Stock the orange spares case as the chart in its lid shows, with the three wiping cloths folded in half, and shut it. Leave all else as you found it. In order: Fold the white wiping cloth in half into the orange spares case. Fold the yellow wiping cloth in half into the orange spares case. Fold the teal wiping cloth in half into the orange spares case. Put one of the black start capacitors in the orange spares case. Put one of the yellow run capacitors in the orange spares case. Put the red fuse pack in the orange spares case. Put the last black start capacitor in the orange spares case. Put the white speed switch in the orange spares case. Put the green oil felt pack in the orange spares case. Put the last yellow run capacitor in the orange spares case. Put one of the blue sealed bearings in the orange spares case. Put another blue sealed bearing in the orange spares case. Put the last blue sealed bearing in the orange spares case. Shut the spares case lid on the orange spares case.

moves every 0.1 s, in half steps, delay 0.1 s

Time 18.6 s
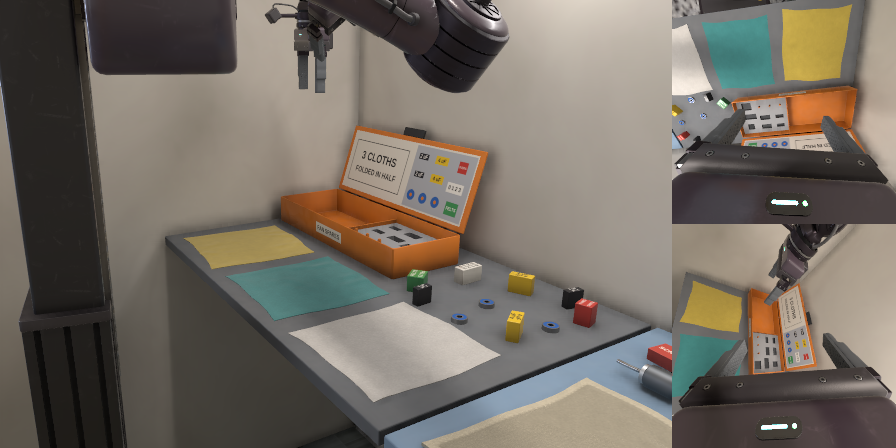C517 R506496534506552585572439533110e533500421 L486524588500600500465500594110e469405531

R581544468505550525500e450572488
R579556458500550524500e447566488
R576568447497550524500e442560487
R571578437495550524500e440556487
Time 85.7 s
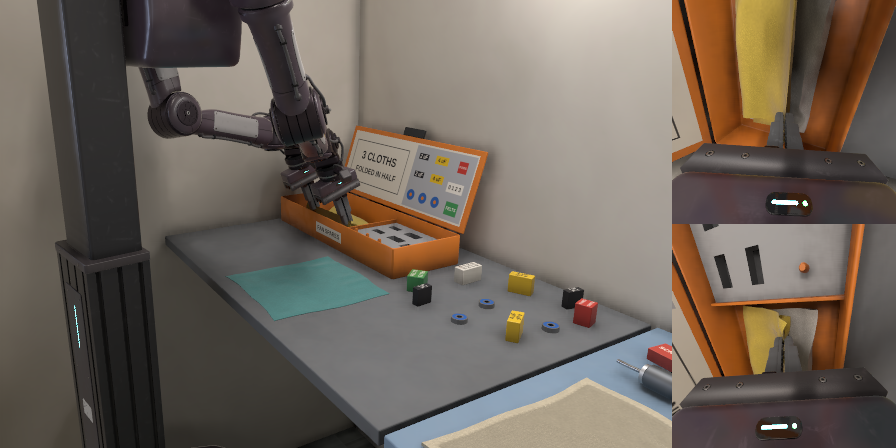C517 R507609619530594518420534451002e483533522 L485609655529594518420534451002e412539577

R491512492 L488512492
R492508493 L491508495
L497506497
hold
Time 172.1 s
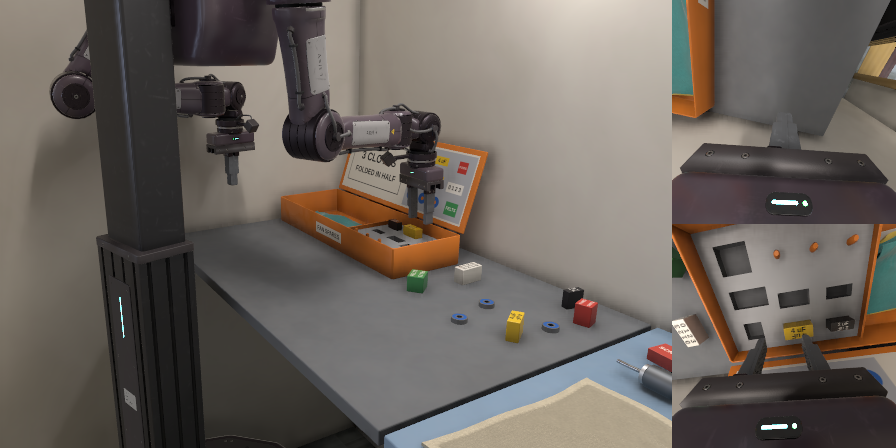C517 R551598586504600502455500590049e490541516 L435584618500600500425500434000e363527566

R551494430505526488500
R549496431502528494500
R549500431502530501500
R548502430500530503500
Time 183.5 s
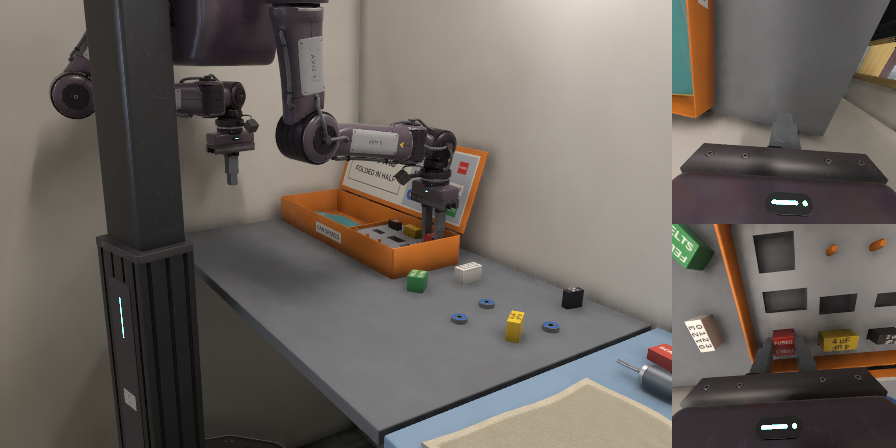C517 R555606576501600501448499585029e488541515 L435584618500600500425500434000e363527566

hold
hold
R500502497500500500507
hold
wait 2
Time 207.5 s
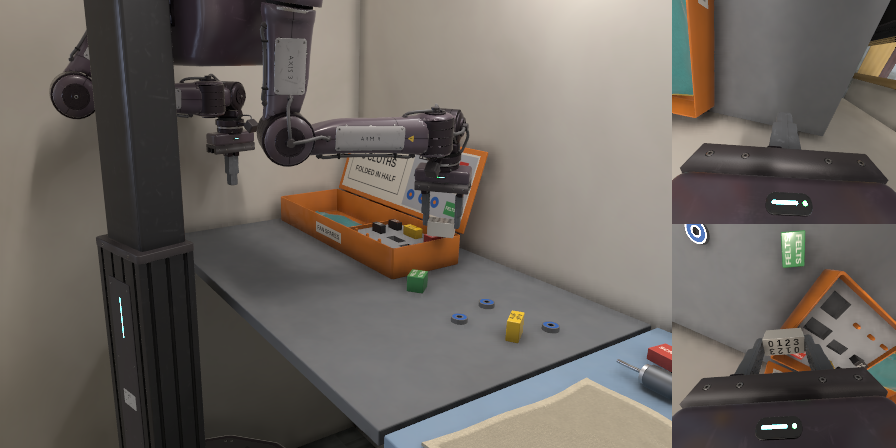C517 R557592560505599513407500536055e478541513 L435584618500600500425500434000e363527566

R481504513502532501500
R481504513502532501500
R481504513500534500500
R480504514499534502500
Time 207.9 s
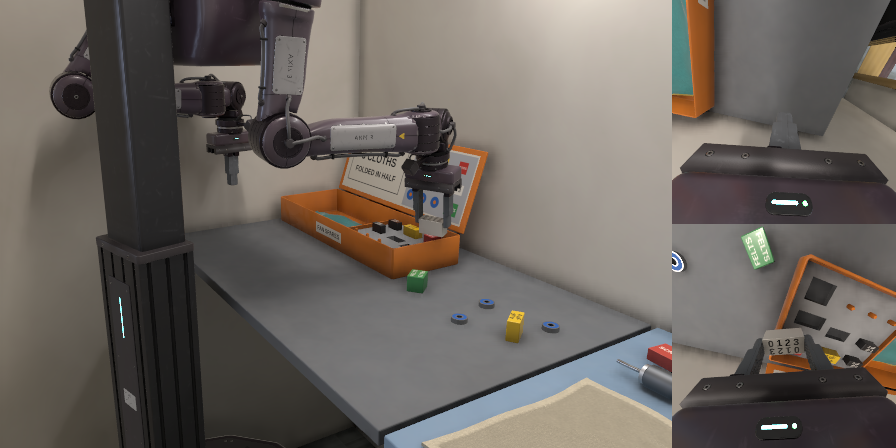C517 R553593563508599512419499559055e476541507 L435584618500600500425500434000e363527566

R480508514499532502500
R478510516497532503500
R478514516497532503500
R476518516498530506500
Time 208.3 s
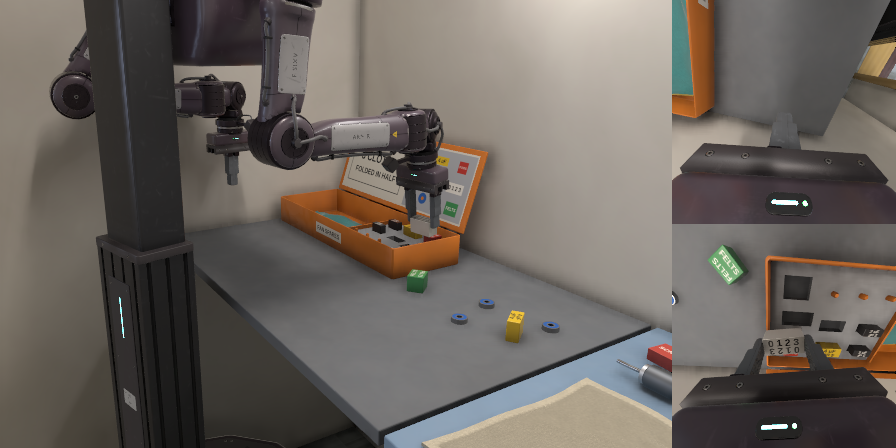C517 R548594567509599508437499578055e477541501 L435584618500600500425500434000e363527566

R477528511494520510500
R480534511490508515500
R486532507492502512500
R494528500496500507500
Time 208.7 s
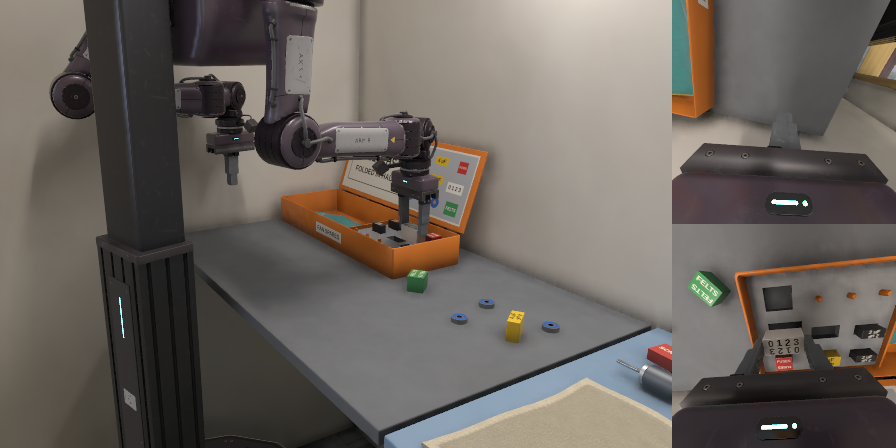C517 R543600570501600501447500585055e480541503 L435584618500600500425500434000e363527566

R500516497
R500506497
hold
hold
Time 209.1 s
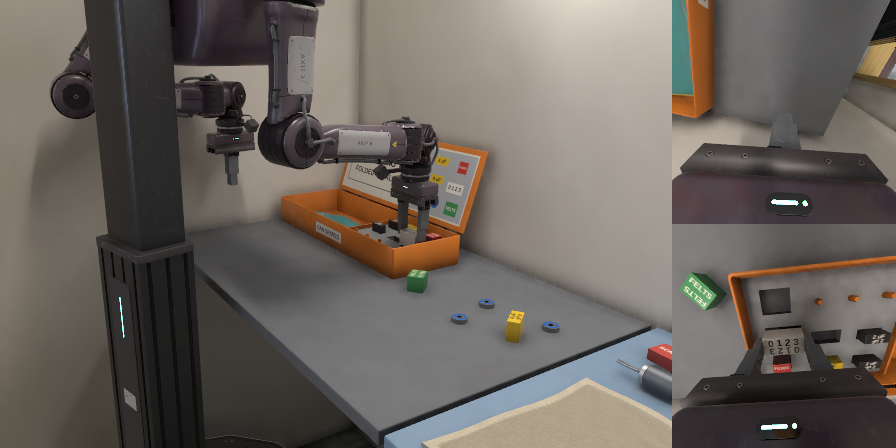C517 R543603570499600500447500585055e481541505 L435584618500600500425500434000e363527566

R498502496
R498504496
hold
hold
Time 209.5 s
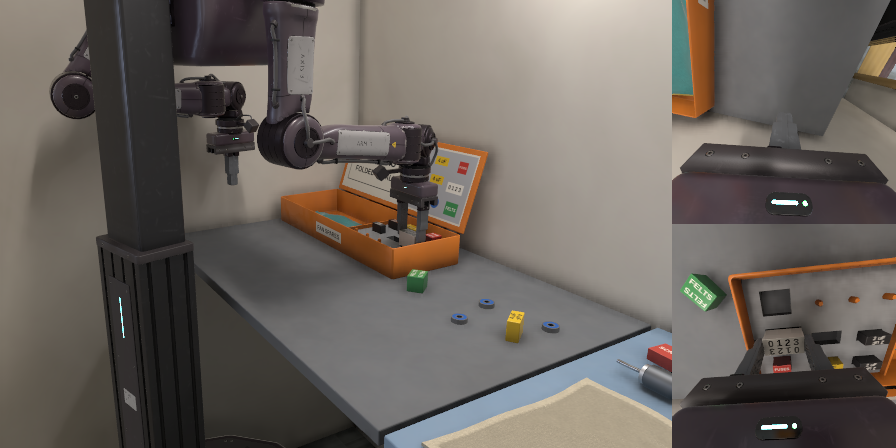C517 R543603570499600500447500585055e481541504 L435584618500600500425500434000e363527566

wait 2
R501504496500498500500
R503506497
hold
R500504497
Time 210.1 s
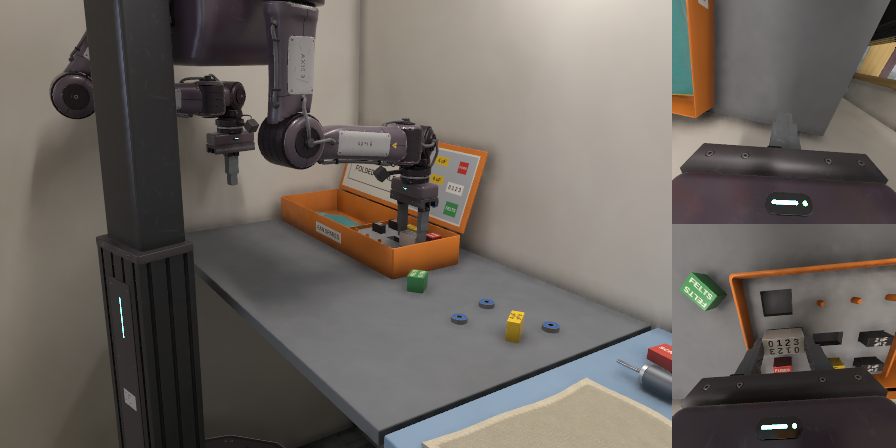C517 R543604570499600500447500585055e481541504 L435584618500600500425500434000e363527566

R498506499
R498510499
R500514497
R503512497
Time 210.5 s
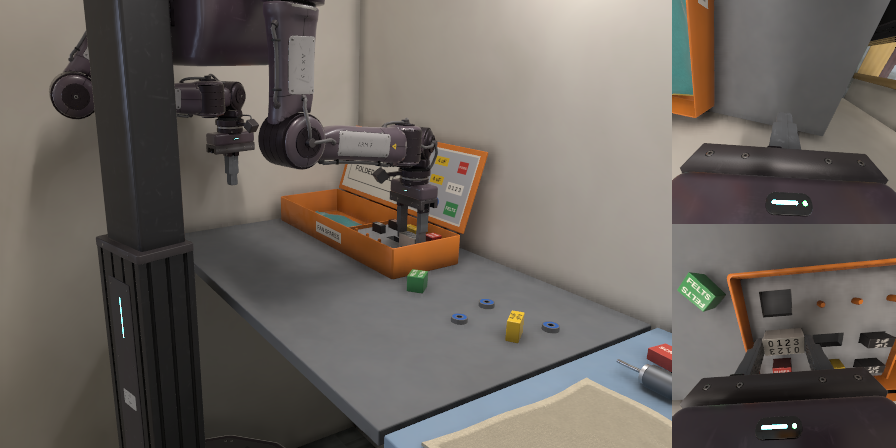C517 R543605570499600500447500585055e482541504 L435584618500600500425500434000e363527566

R501510498
R500510497
R500510497
R500508497
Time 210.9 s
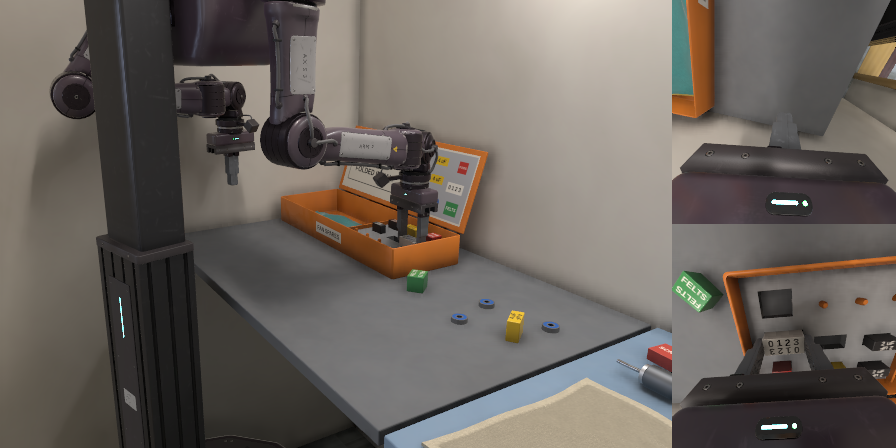C517 R543607570499600500447500585055e483541504 L435584618500600500425500434000e363527566

R500506497
hold
R500506497
hold
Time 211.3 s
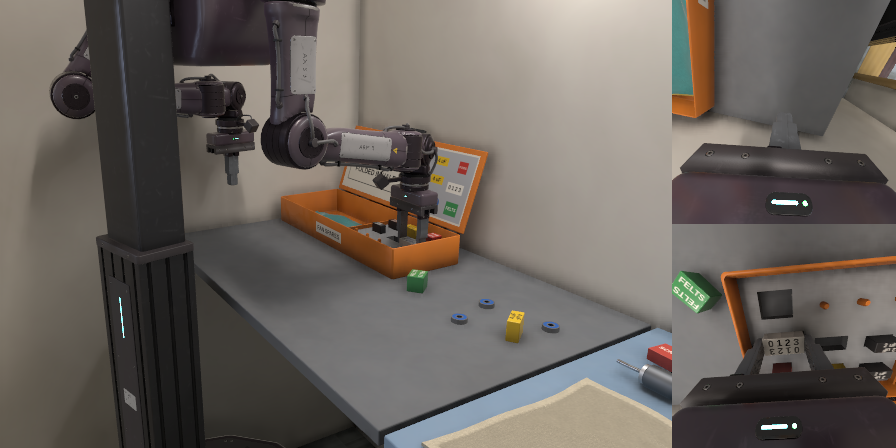C517 R543608570499600500447500585055e483541504 L435584618500600500425500434000e363527566

hold
R500502497
hold
hold
hold
R500502497500500500507
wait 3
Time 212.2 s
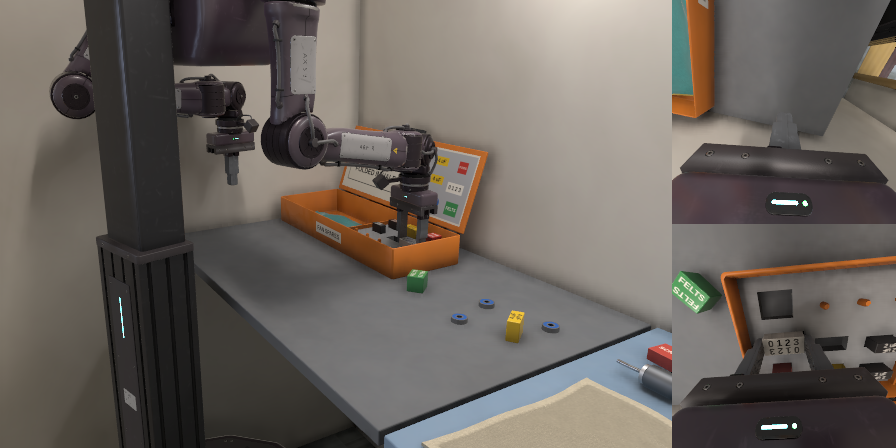C517 R543608570499600500447500585055e483541504 L435584618500600500425500434000e363527566

hold
hold
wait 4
R500498497
R500492497
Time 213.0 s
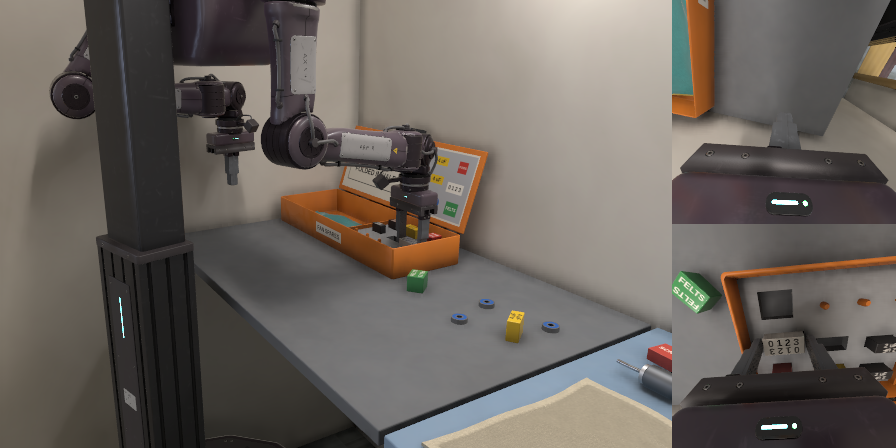C517 R543608570499600500447500585062e483541504 L435584618500600500425500434000e363527566

R500486497
R501484498
R500482497
R500482497
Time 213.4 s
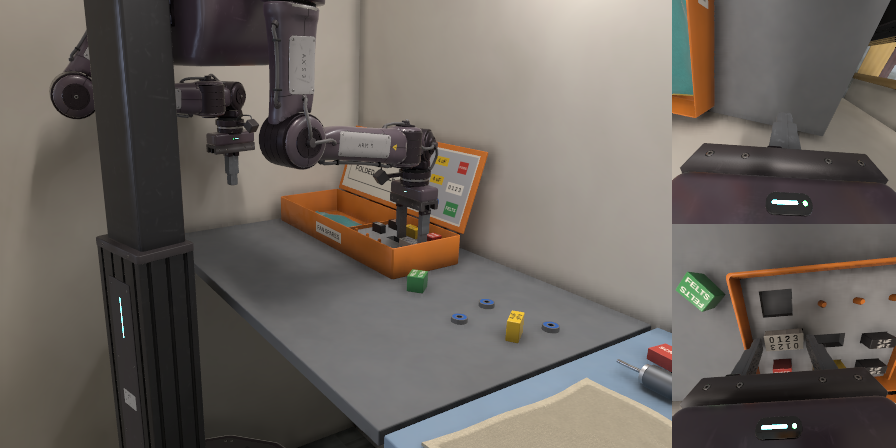C517 R543604570499600500447500585062e481541504 L435584618500600500425500434000e363527566

R500484497
hold
hold
hold
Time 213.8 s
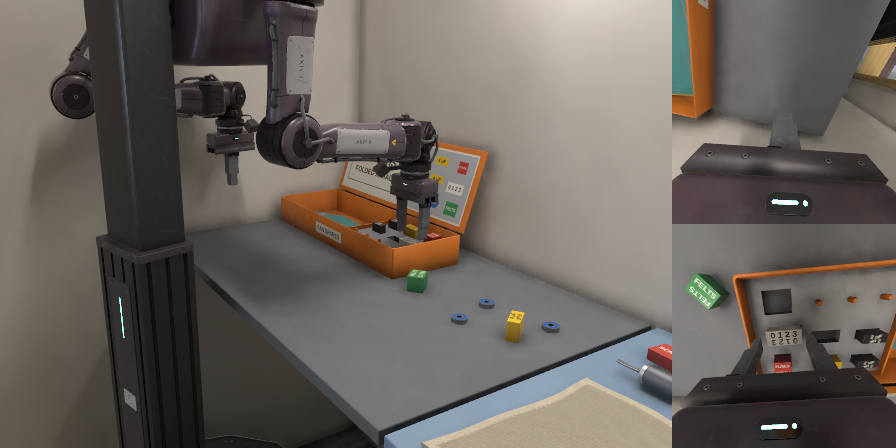C517 R543601570499600500447500585062e481541505 L435584618500600500425500434000e363527566

R502496491502506494497
R502488486505512488500
R503484479508516485500
R504482471510520482500
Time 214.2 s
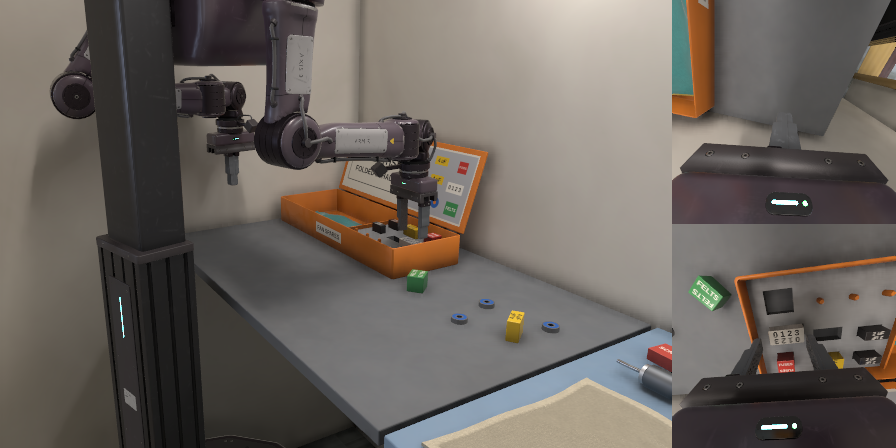C517 R543600569504600501450501587062e480541501 L435584618500600500425500434000e363527566

R502486470509524484500
R502494467505526488500
R502498464502526494500
R500500463501530498500
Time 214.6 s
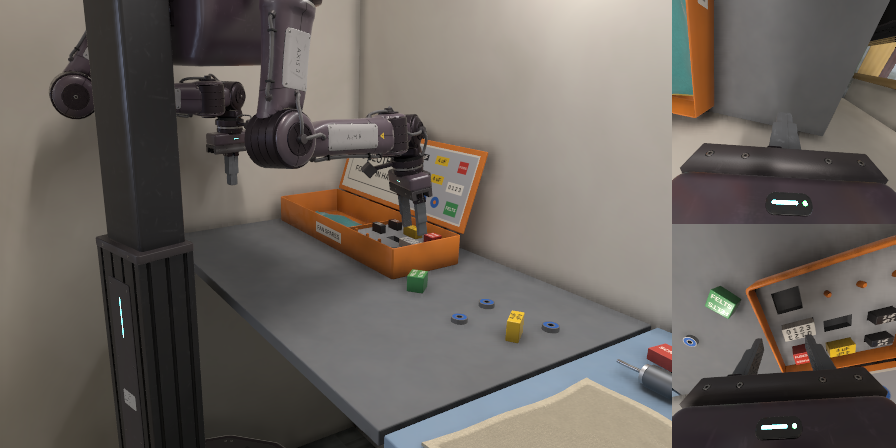C517 R544596562516599505467501594059e479538488 L435584618500600500425500434000e363527566

R499500462500532500500
R499500459500530500500
R499500459500530500500
R499504459499530502500
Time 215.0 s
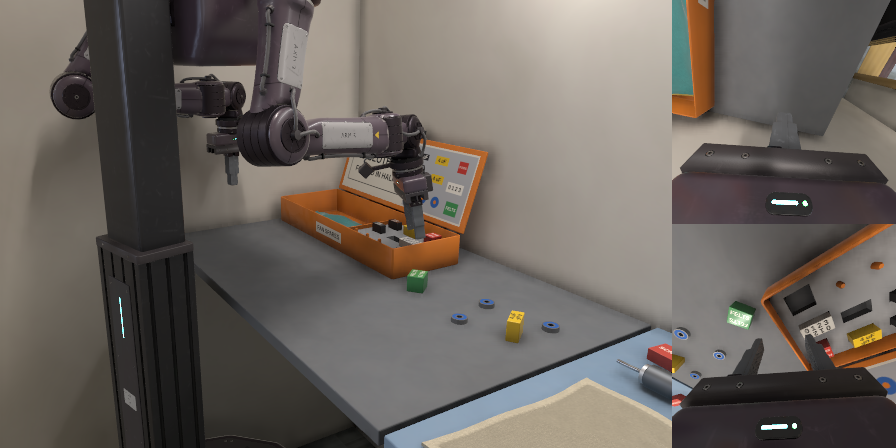C517 R543596554517598501489501599059e476537483 L435584618500600500425500434000e363527566

R500506460500530503500
R499508462502532504500
R497512460502532504500
R497516458503528503500
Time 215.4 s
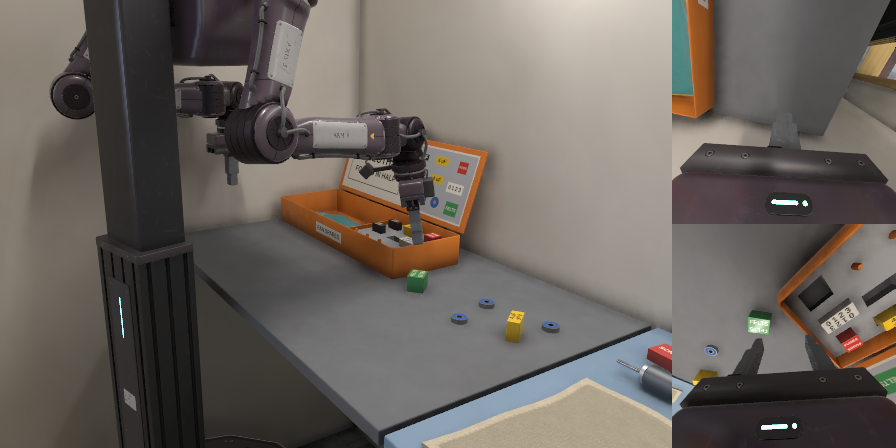C517 R543597546515599497514500599059e471536482 L435584618500600500425500434000e363527566

R499520459502524501500
R500526463500518500500
R501530472500512500500
R500528479500506500500
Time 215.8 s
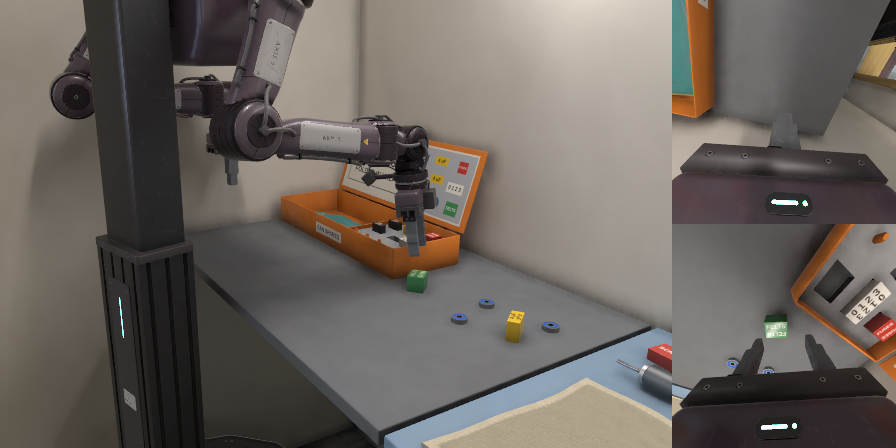C517 R542601537513599496533500594059e465534483 L435584618500600500425500434000e363527566

R501516487
R501506493
R501502496501500498500
hold
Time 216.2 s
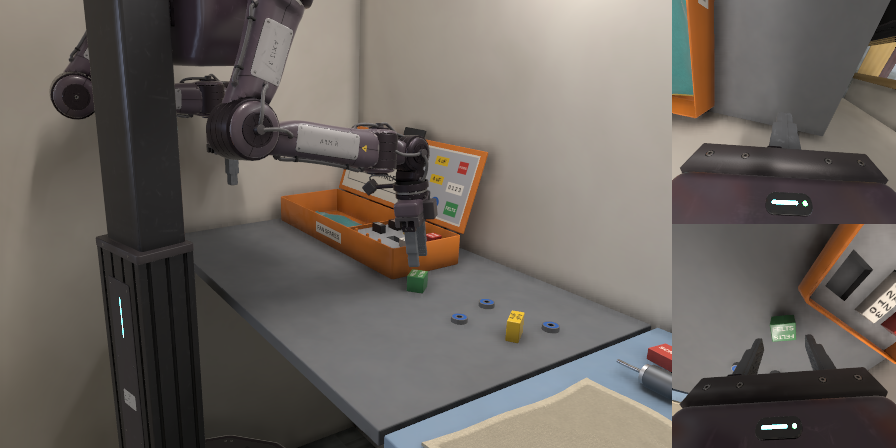C517 R542604535513599495535500594059e464534482 L435584618500600500425500434000e363527566

hold
R501510498
R501520498
R501528498
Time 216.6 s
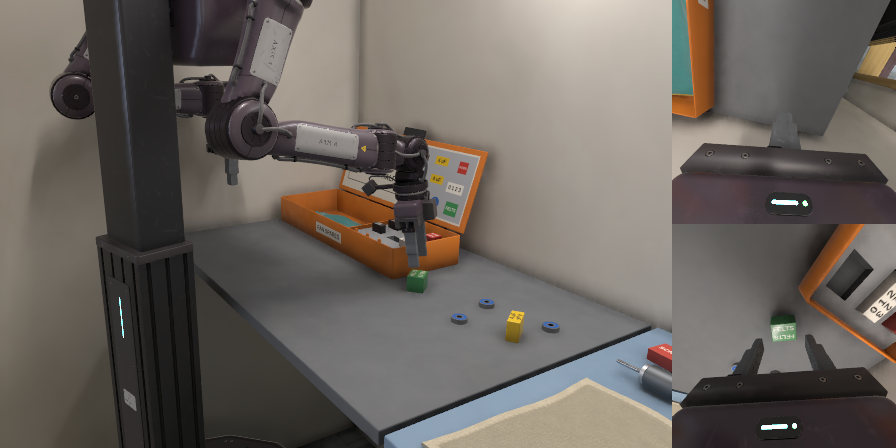C517 R542605535514599496535499594059e464534482 L435584618500600500425500434000e363527566

R503532497
R503530497500500503500
R501528498
R500522497500500500500
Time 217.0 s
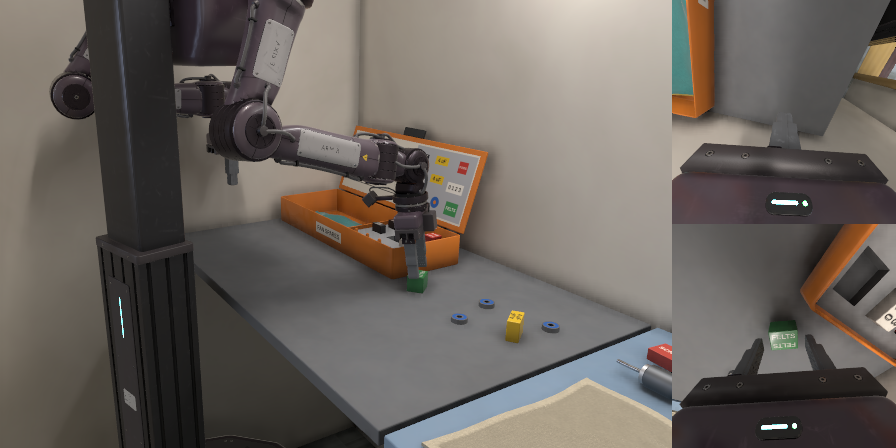C517 R543611535513599495535500594059e466535484 L435584618500600500425500434000e363527566

R500516497
hold
hold
hold
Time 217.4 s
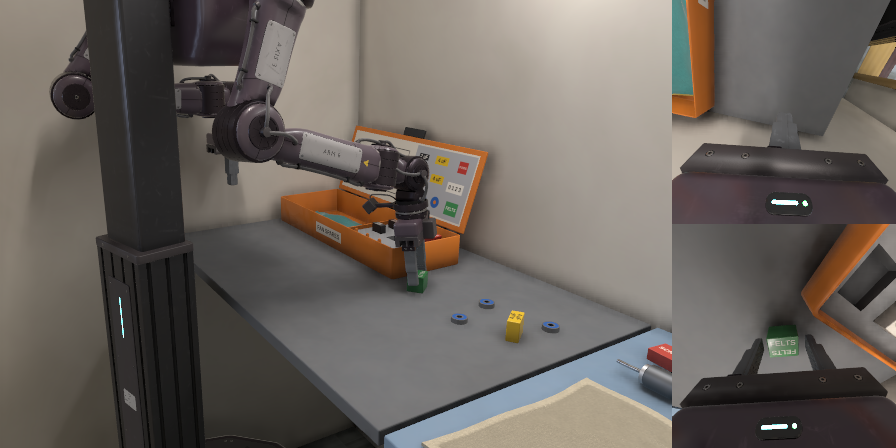C517 R543614535513599495535500594059e466535484 L435584618500600500425500434000e363527566

R501502496500500500497
hold
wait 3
R500504497500500500497
hold
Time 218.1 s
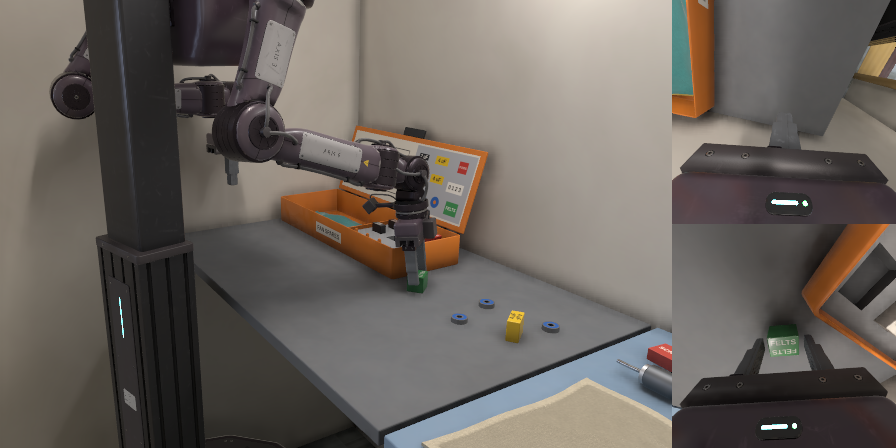C517 R543614535513599495535500594056e466535484 L435584618500600500425500434000e363527566

R501502498500500500497
hold
R501502498503500500497
hold
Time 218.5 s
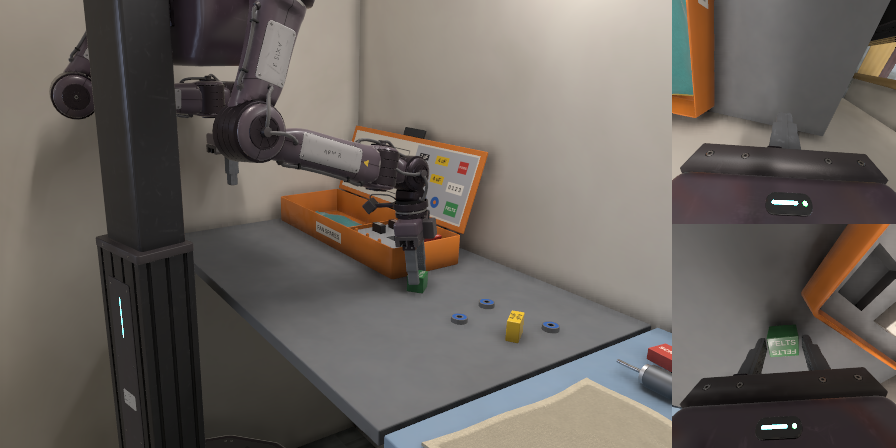C517 R543614535513599495535500594050e467535484 L435584618500600500425500434000e363527566

R500502497500500500497
hold
R501504496500500500497
hold
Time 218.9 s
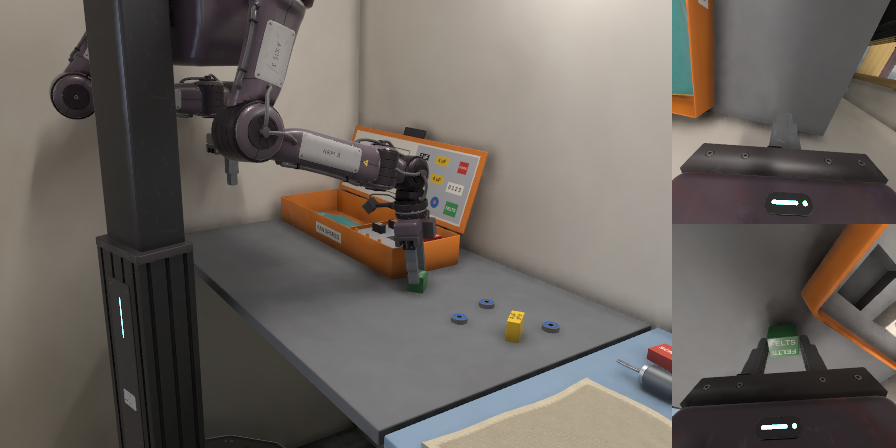C517 R542614535513599495535500594044e466535484 L435584618500600500425500434000e363527566

R501504496500500500497
hold
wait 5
R500482497
R500458497
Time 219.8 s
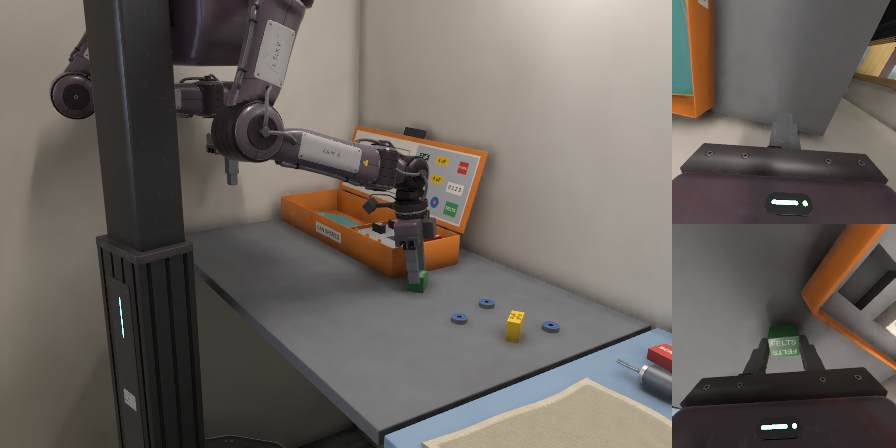C517 R542613535513599495535500594041e466535484 L435584618500600500425500434000e363527566

R502438501500494500500
R499426507500484500500
R495432514500474500500
R492450522500470500500
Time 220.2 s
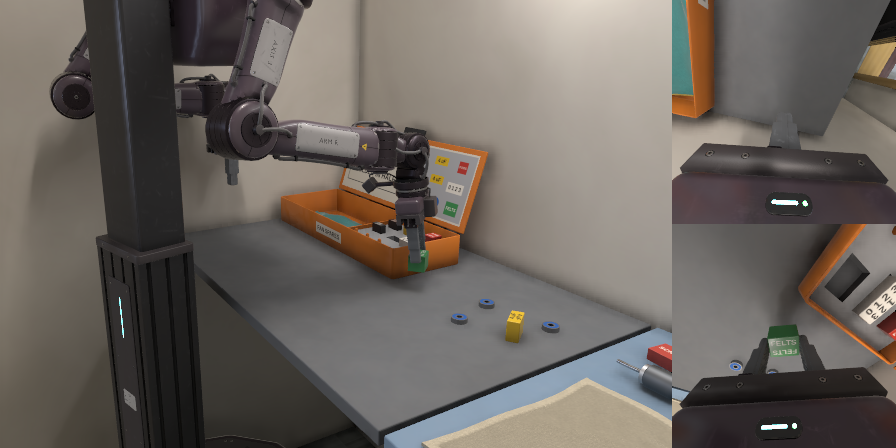C517 R542601536513599496529500596041e464534483 L435584618500600500425500434000e363527566

R491472529500466497500
R491488529501466496500
R489496530501466496500
R489500530500466497500
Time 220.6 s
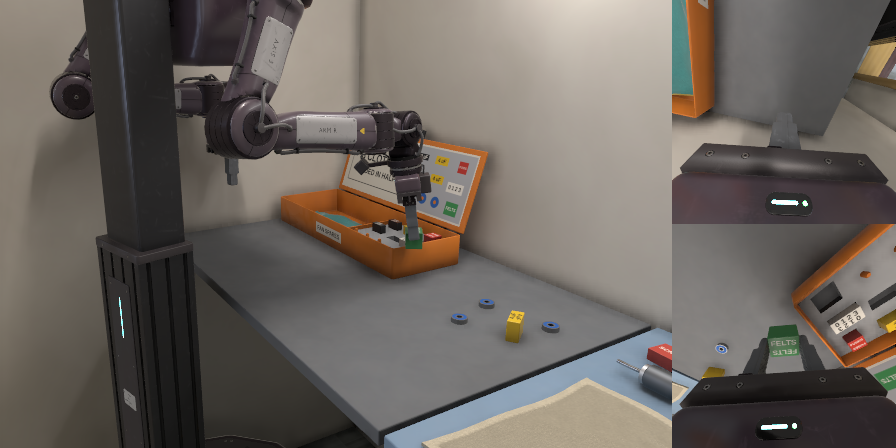C517 R540593542516599500505500600041e465533480 L435584618500600500425500434000e363527566

R489502530501466498500
R489504530500466500500
R488504532500466500500
R486506531502466501500
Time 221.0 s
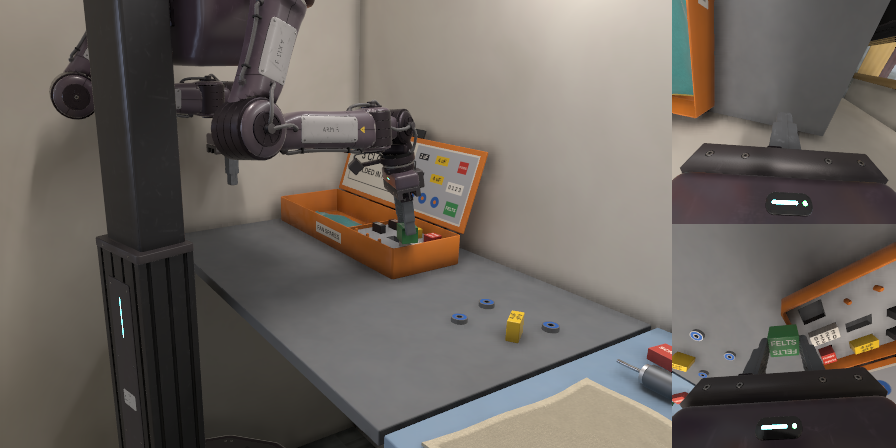C517 R538592550517599504478500598041e468534479 L435584618500600500425500434000e363527566

R485512532500466503500
R484518537499468504500
R486530531499476504500
R489538525500486503500
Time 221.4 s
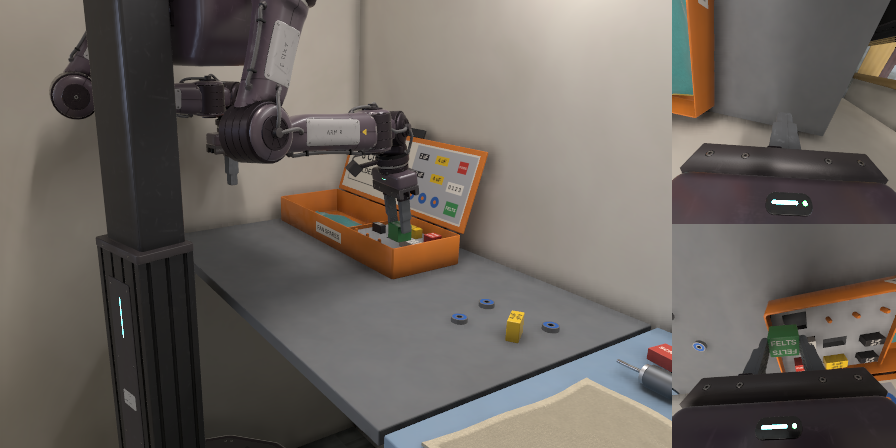C517 R534595558513599507454500589041e470536483 L435584618500600500425500434000e363527566

R494538513500494500500
R497532503500498500500
R500518497
R500506497
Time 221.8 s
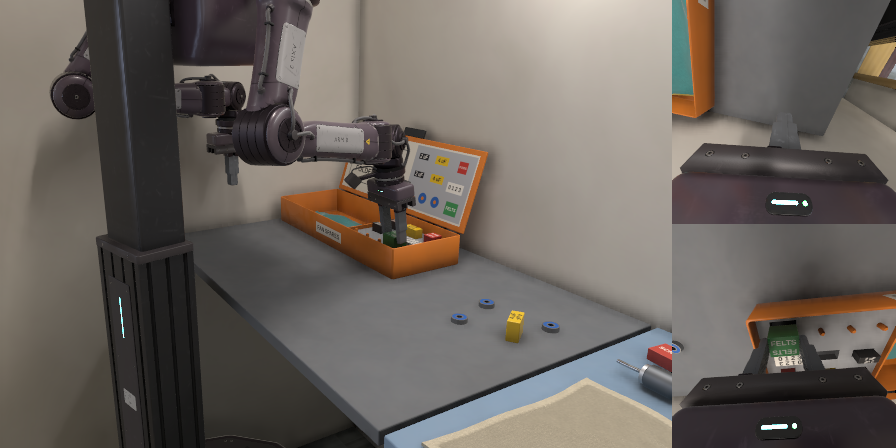C517 R533602562512599507448500585041e475537483 L435584618500600500425500434000e363527566

hold
hold
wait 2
R500504497
hold
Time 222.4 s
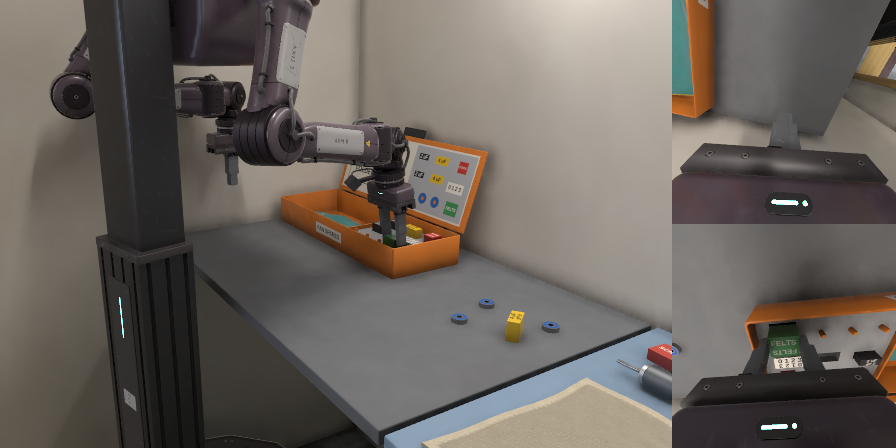C517 R533603562512599507448500585041e475537483 L435584618500600500425500434000e363527566

R501506496
hold
R501506498e517502502
R501506498e517502502
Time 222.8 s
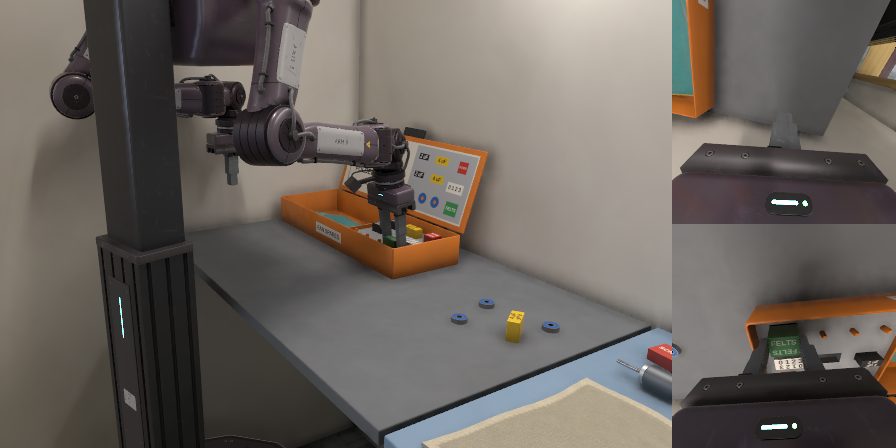C517 R533603562512599507448500585041e475537483 L435584618500600500425500434000e363527566

R500508497e510504504
R498510499e506504505
R500514497e508504507
R500502497
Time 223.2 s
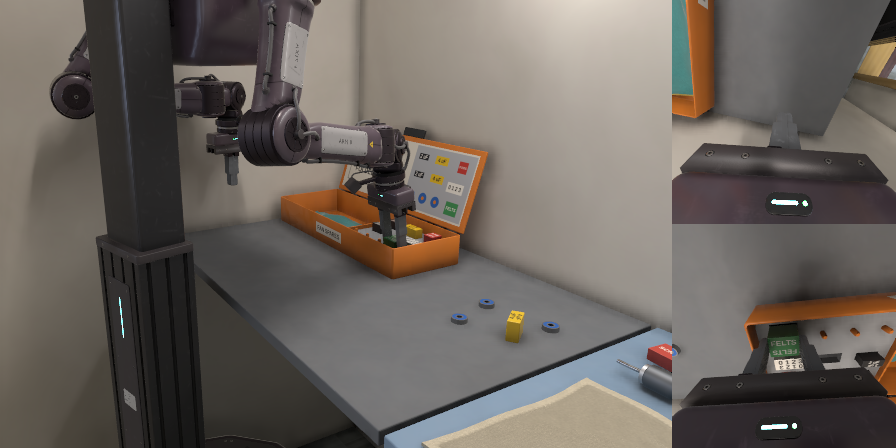C517 R533604562512599508448500585042e477536482 L435584618500600500425500434000e363527566

hold
hold
hold
hold
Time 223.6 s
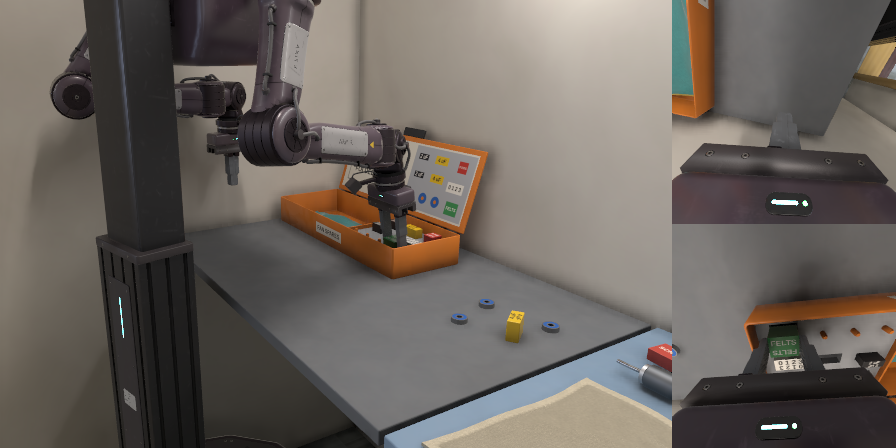C517 R533604562512599507448500585041e477537483 L435584618500600500425500434000e363527566

hold
R497500497501498498500
R497500497
R498500496
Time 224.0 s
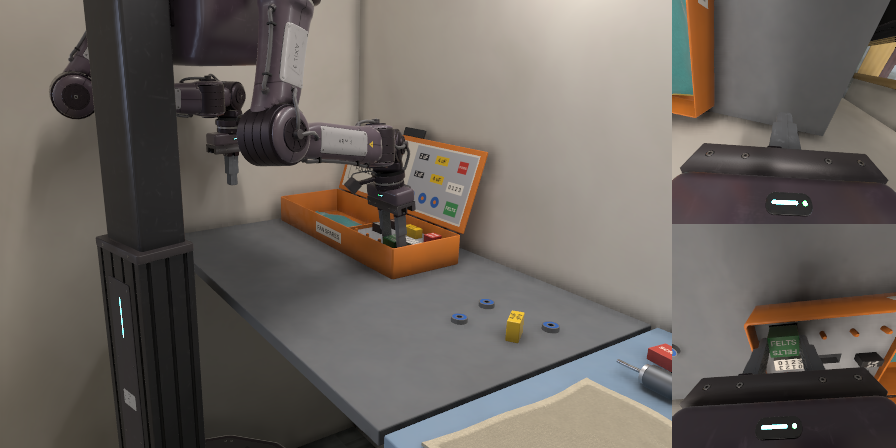C517 R532604562512599508447500585041e477536482 L435584618500600500425500434000e363527566

hold
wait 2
R500506500
R501508498
R500508497
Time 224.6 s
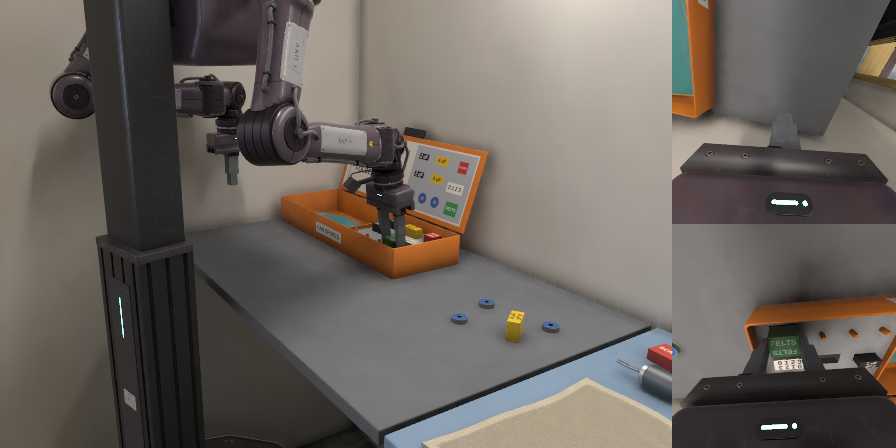C517 R532604562512599508447500585041e477536482 L435584618500600500425500434000e363527566

R500510497
R500510497
R501510498
R501510498
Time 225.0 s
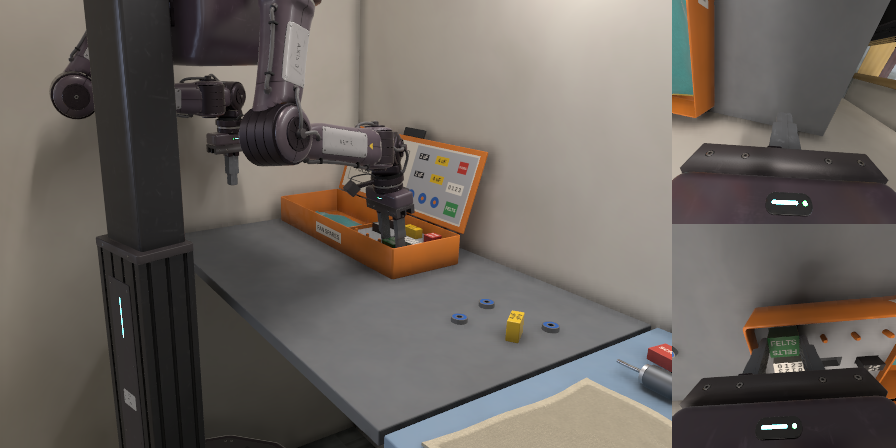C517 R532605562512599508447500585041e478536481 L435584618500600500425500434000e363527566

R500510497
R500510497
R500508497
hold
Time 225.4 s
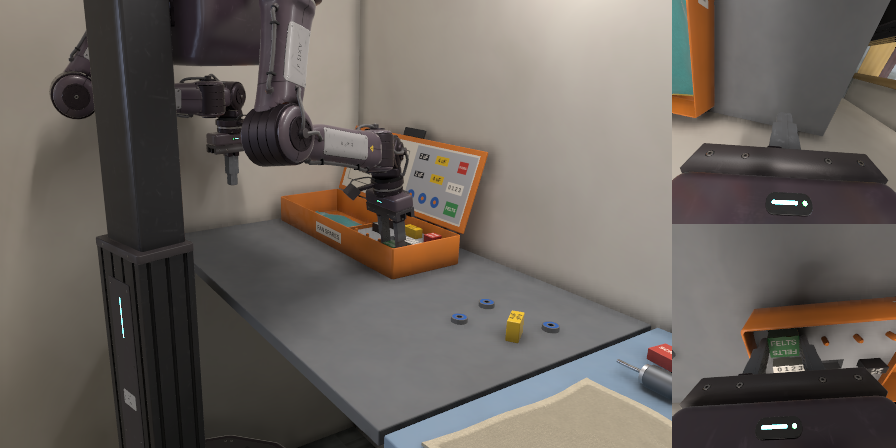C517 R532607562512599508447500585041e478536481 L435584618500600500425500434000e363527566

R500506497
hold
hold
R500502497
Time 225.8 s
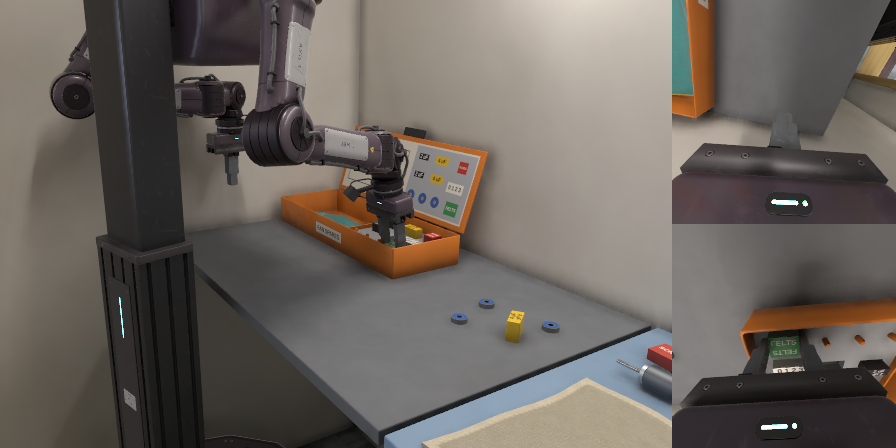C517 R532608562512599508447500585041e479536481 L435584618500600500425500434000e363527566

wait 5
R501502498500500500507
hold
hold
hold
hold
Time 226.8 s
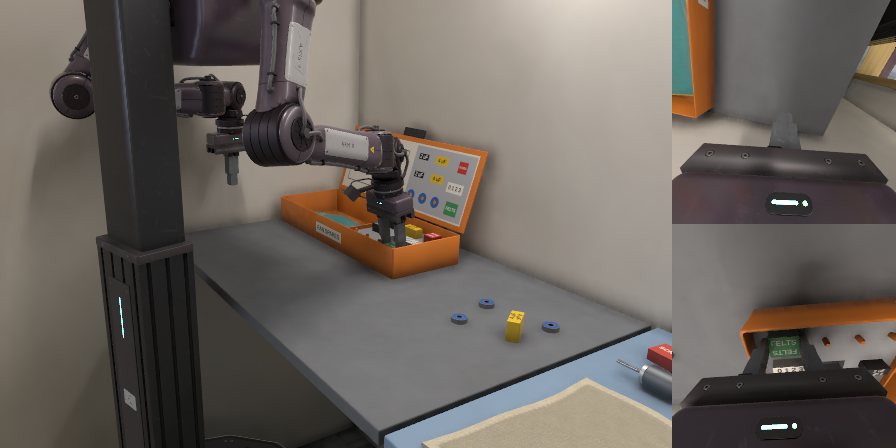C517 R532608562512599508447500585041e479536481 L435584618500600500425500434000e363527566

hold
hold
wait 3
R500496497
R500486497
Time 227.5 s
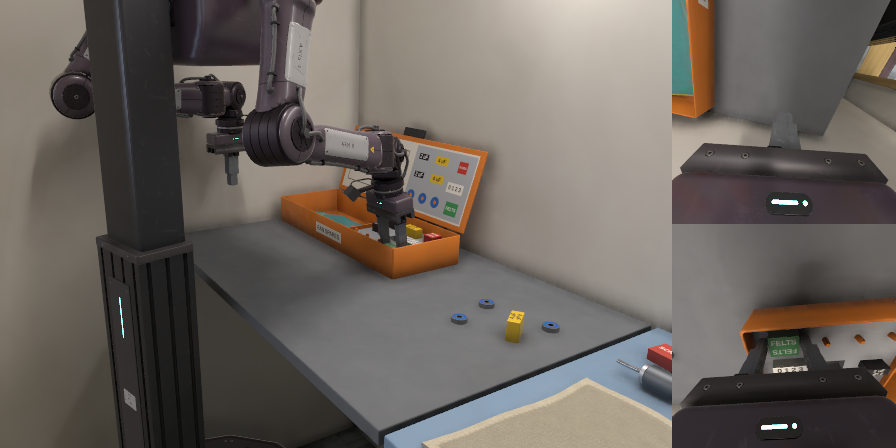C517 R532607562512599508447500585048e478536481 L435584618500600500425500434000e363527566

R500478497
R500478497
R500478497
R500478497
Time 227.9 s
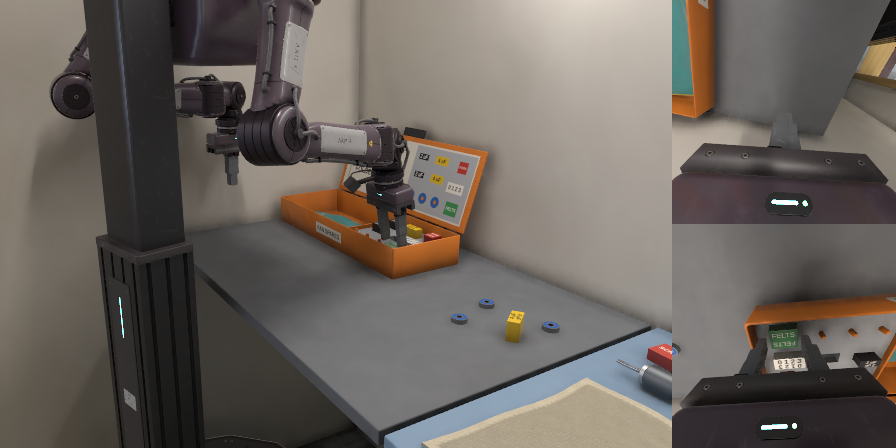C517 R532603562512599508447500585048e477536482 L435584618500600500425500434000e363527566

R500482497
hold
hold
hold
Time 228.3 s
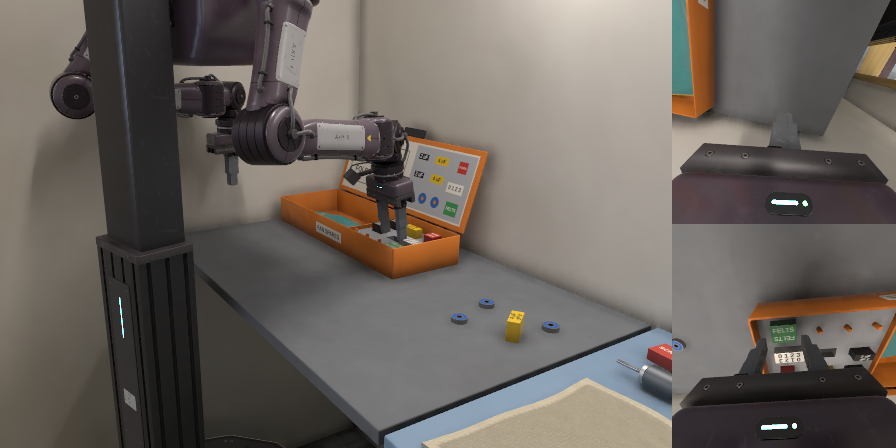C517 R532599562512599508447500585048e475536482 L435584618500600500425500434000e363527566

R511498481501496498497
R523494462501492498500
R533492444501490498500
R541490432501486496500
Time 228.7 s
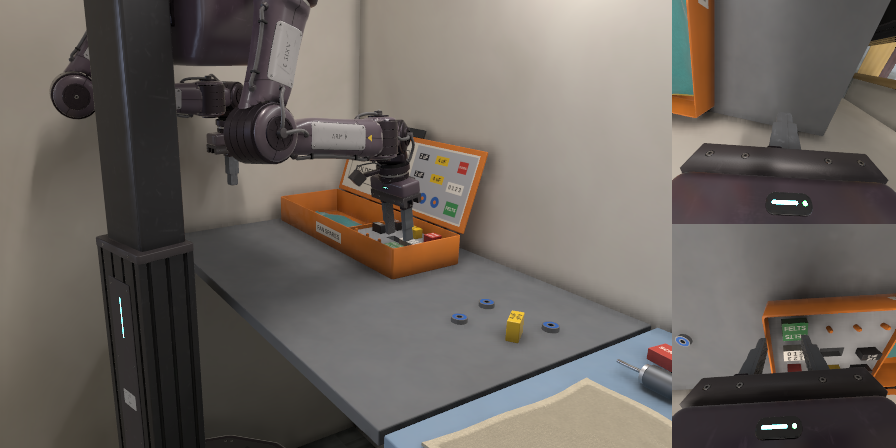C517 R536598556513599509443500583047e471536482 L435584618500600500425500434000e363527566

R545494425501484496497
R547498425501484498500
R547500425500484500500
R546500423498482499500
